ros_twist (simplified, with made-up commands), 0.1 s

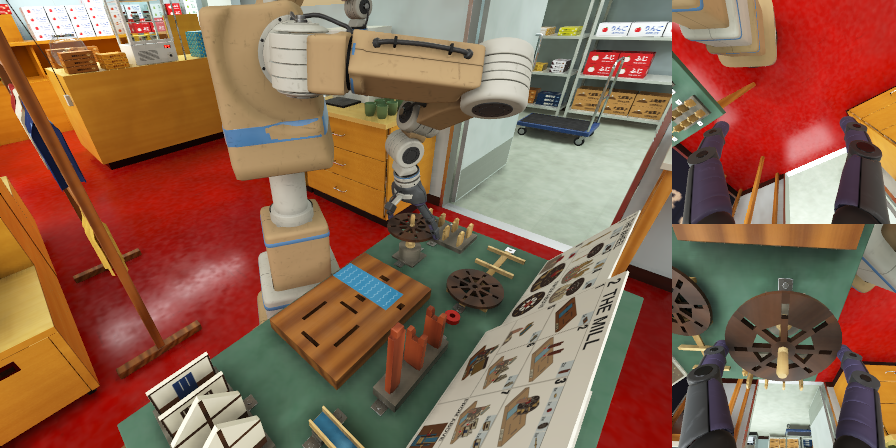R 296 -181 109, 23 12 -97, -49 87 0, 125, tips 0 -72 147, 0 70 148. L 318 317 363, 0 0 -100, -1 100 0, 126, tips 0 75 146, 0 -74 147. Base. Camera -70 -834 597, 20 81 -55, 96 -27 -4

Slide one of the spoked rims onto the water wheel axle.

right_twist: {linear: {x: -0.003, y: -0.002, z: -0.100}, angular: {x: 0.00, y: 0.00, z: 0.00}}
right_gripper: {position: 0.111}
right_thumb: {thumb_x: 0.000, thumb_y: 0.000, thumb_z: 0.000}
right_index: {index_x: 0.000, index_y: 0.000, index_z: 0.000}
left_twist: {linear: {x: 0.000, y: 0.000, z: 0.000}, angular: {x: 0.00, y: 0.00, z: 0.00}}
left_gripper: {position: 0.126}
left_thumb: {thumb_x: 0.000, thumb_y: 0.000, thumb_z: 0.000}
left_index: {index_x: 0.000, index_y: 0.000, index_z: 0.000}
cmd_vel: {linear: {x: 0.000, y: 0.000}, angular: {z: 0.00}}
